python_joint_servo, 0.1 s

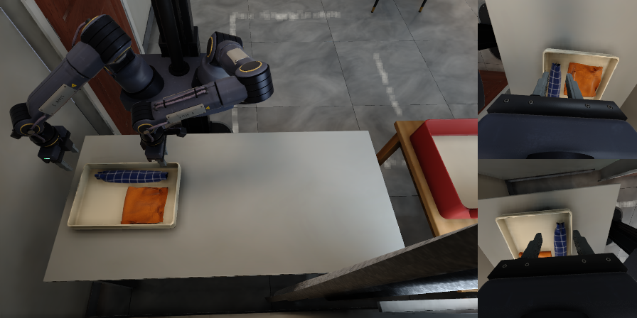R joints -39 60 -89 106 -129 -63 30, 419 -334 166, -1 0 -100, -100 2 1, 62. L joints 5 62 59 96 -66 79 -14, 426 -19 167, 0 0 -100, 100 -2 0, 34. Torso joints 518. Base. Camera 891 211 986, -48 3 -88, 4 100 1
right.servo_j([-0.674, 1.039, -1.547, 1.852, -2.253, -1.099, 0.517])
right.gripper.move(0.062)
left.servo_j([0.089, 1.086, 1.036, 1.683, -1.158, 1.387, -0.238])
left.gripper.move(0.034)
torso.move(0.518)
base.move(0.000, 0.000, 0.000)

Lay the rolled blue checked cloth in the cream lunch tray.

right.servo_j([-0.684, 1.028, -1.560, 1.856, -2.260, -1.103, 0.515])
right.gripper.move(0.080)
left.servo_j([0.092, 1.079, 1.044, 1.683, -1.151, 1.396, -0.241])
left.gripper.move(0.074)
